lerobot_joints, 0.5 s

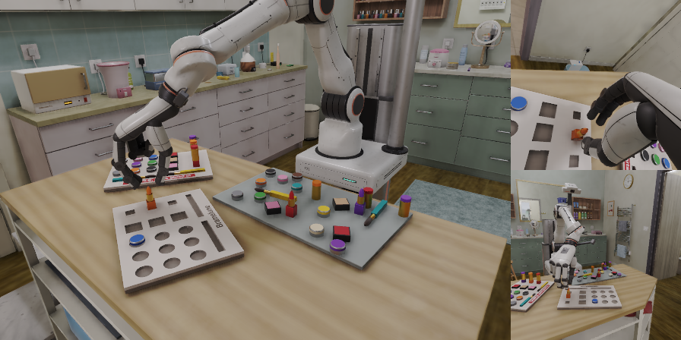R joints 6 25 86 -49 53 47, 747 -141 92, -1 0 -100, 68 -74 0, 33, tips 22 40 176, 34 94 178, 9 94 178, -14 58 93, -30 56 85. Torso joints 423. Base. Camera 1120 524 421, -69 -60 -40, -65 76 -3
{"j1.pos": 5.5, "j2.pos": 25.3, "j3.pos": 85.8, "j4.pos": -48.7, "j5.pos": 52.9, "j6.pos": 47.4, "grip.pos": 24, "thumb_x.pos": 21.6, "thumb_y.pos": 39.5, "thumb_z.pos": 176.2, "index_x.pos": 33.6, "index_y.pos": 93.8, "index_z.pos": 178.0, "middle_x.pos": 8.9, "middle_y.pos": 94.0, "middle_z.pos": 177.8, "ring_x.pos": -13.8, "ring_y.pos": 58.0, "ring_z.pos": 93.0, "little_x.pos": -30.4, "little_y.pos": 55.5, "little_z.pos": 84.5, "t1.pos": 422.7, "forward.pos": 0.0, "left.pos": 0.0, "turn_left.pos": 0.0}

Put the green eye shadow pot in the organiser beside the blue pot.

{"j1.pos": -0.5, "j2.pos": 17.1, "j3.pos": 96.4, "j4.pos": -54.6, "j5.pos": 57.5, "j6.pos": 58.7, "grip.pos": 25, "thumb_x.pos": 21.6, "thumb_y.pos": 39.3, "thumb_z.pos": 176.1, "index_x.pos": 33.5, "index_y.pos": 94.0, "index_z.pos": 178.0, "middle_x.pos": 8.9, "middle_y.pos": 94.2, "middle_z.pos": 177.8, "ring_x.pos": -13.8, "ring_y.pos": 57.4, "ring_z.pos": 93.3, "little_x.pos": -30.1, "little_y.pos": 54.9, "little_z.pos": 83.7, "t1.pos": 422.7, "forward.pos": 0.0, "left.pos": 0.0, "turn_left.pos": 0.0}
